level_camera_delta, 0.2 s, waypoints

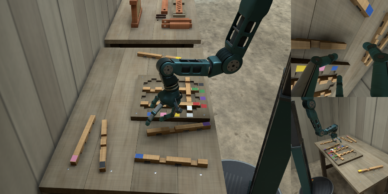R 27 819 953, -41 91 -4, -90 -40 18, 95, tips 0 -14 153, 66 38 153, -66 38 153. Base. Camera 890, -2 60 80, 100 4 0

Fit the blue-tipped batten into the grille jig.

R497500460508460505501t500500500i500500500m499501500 B500500500
